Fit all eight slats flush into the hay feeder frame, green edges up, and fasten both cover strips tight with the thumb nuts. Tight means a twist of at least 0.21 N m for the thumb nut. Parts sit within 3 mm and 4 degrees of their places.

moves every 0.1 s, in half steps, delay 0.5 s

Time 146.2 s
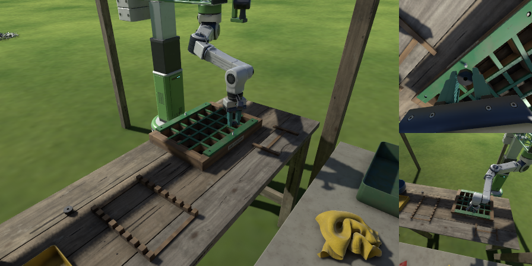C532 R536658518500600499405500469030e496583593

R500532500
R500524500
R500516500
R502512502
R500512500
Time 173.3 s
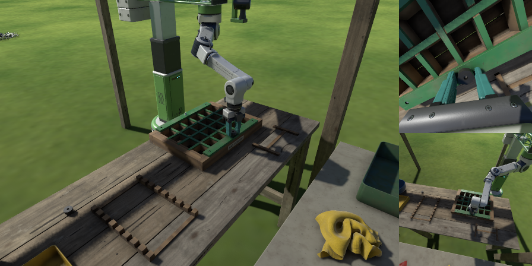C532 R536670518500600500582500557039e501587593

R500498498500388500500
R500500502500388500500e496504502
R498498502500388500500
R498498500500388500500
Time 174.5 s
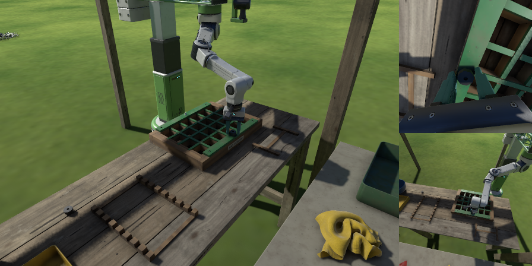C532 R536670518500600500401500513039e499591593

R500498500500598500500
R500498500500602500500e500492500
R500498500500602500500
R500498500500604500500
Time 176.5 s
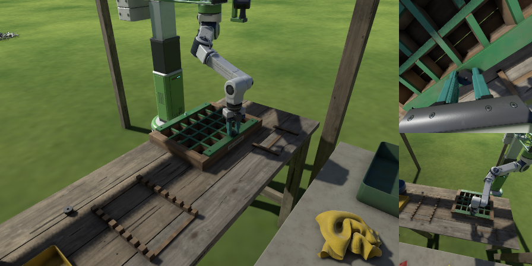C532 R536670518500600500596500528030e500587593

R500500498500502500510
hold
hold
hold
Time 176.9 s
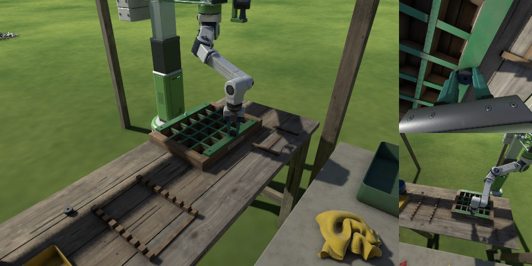C532 R536670518500600500599500484031e501586592

hold
hold
R500498502
hold
hold
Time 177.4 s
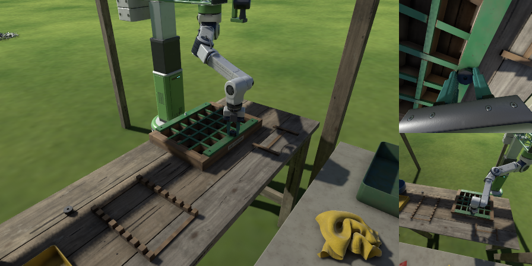C532 R536670518500600500599500484037e501586592

hold
R500482500
R500462500
R500454500
R500460500e492468499
R500476500
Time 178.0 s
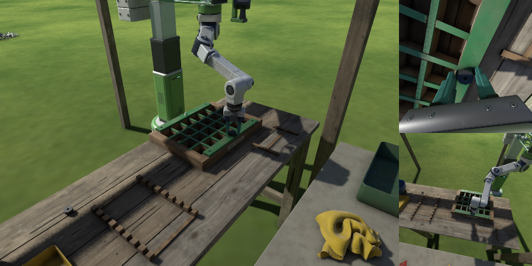C532 R536670518500600500599500483041e501586592

hold
R500502502
hold
hold
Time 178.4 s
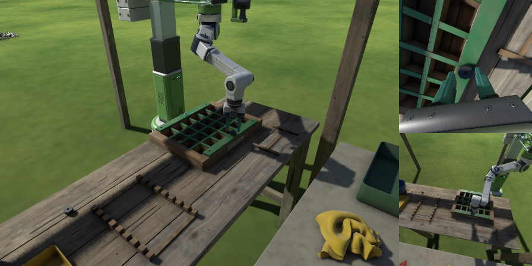C532 R536663518500600500599500483041e500581593

hold
B499497500
B498493500
B498490500
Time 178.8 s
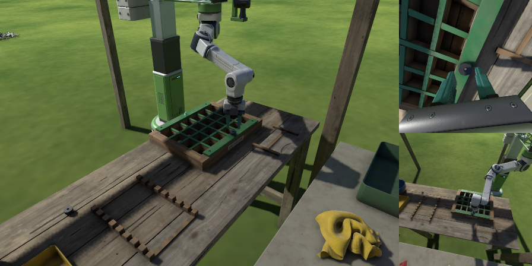C532 R536661518500600500599500483041e500580593

B497487500
B496484500
B495480500
B494477500
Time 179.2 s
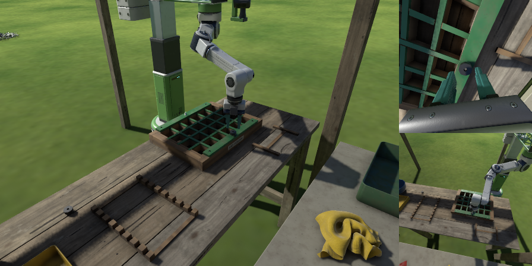C532 R536661517500600500599500483041e499580592

B493474501
B493471500
B492468500
B491465500
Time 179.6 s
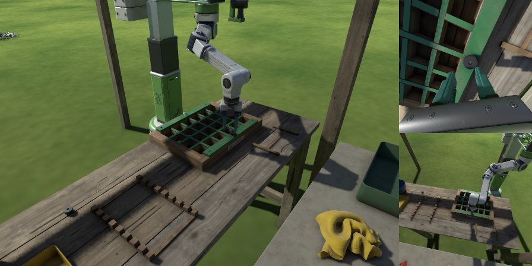C532 R531661514500600500599500483041e495580589

B491463500
B490460500
B490458501
B489456501
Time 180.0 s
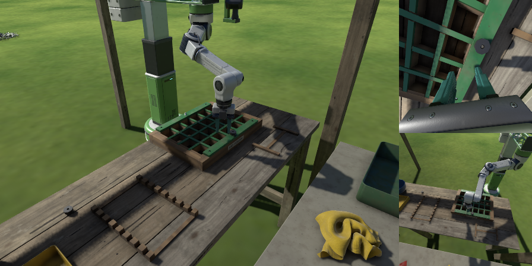C532 R522661508500600500599500483041e486580582

B488454500
B488453500
B488451500
B488450500
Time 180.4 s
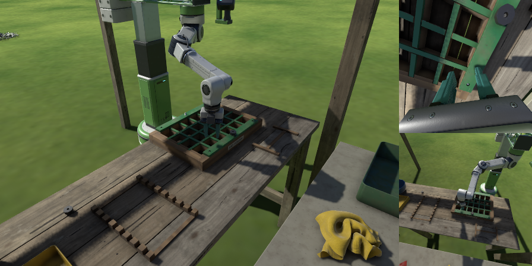C532 R508661498500600500599500483041e472580572

B487449500
B487448500
B487447501
B486446500
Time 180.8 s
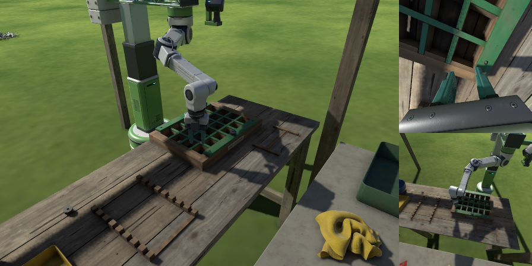C532 R492661486500600500599500483041e455580560

B486446500
B486446500
B487446501
B487447500
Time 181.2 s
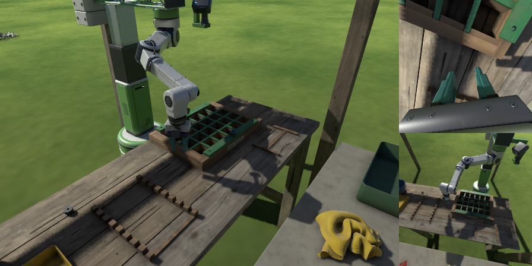C532 R473661472500600500599500483041e437580547

B487448500
B487448500
B487449501
B488450500
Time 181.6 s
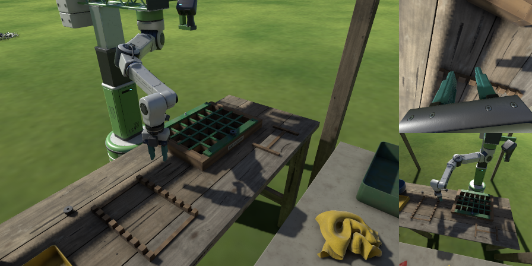C532 R454661458500600500599500483041e417580532

B488452500
B488454500
B489456500
B490458500
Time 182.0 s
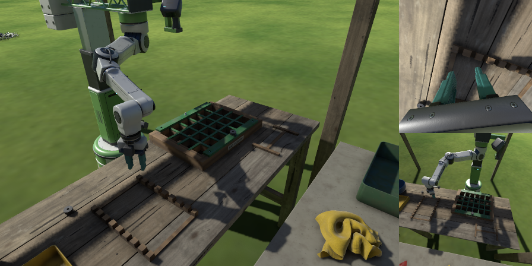C532 R435661444500600500599500483041e398580518

B490460501
B490462501
B491464500
B492467500
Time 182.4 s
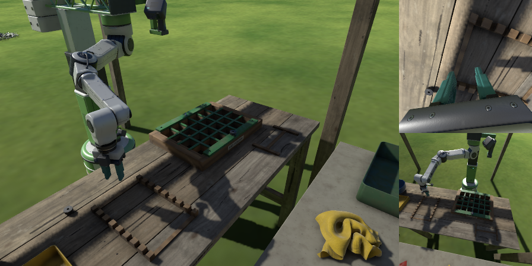C532 R415661429500600500599500484041e376580503

B493470500
B493473500
B494476500
B495479500
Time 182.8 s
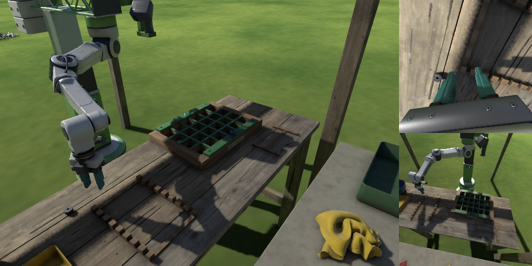C532 R401661419500600500599500484041e363580492

B495483500
B496486500
B497489500
B498492500
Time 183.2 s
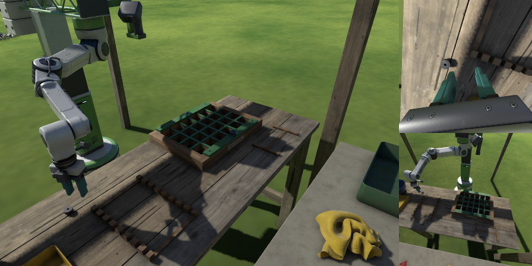C532 R391661412500600500599500484041e355580486

hold
hold
hold
R480502529500488500506
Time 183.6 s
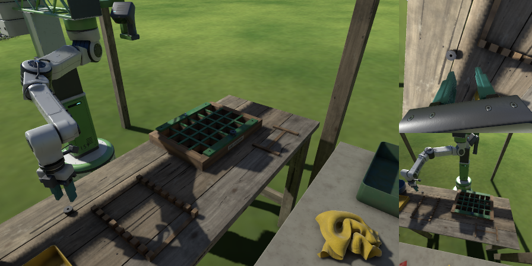C532 R384661407500600500599500484041e347580481

R462512554500476500500
R461542552500476500500
R480574531500480500500
R495582514500488500500
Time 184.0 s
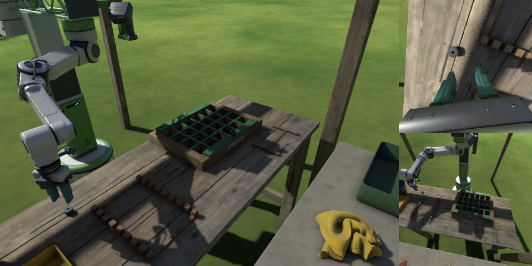C532 R383661406500600500599500484041e346580480

R498564504
R500536500e508520499
Re506500498
R500498500
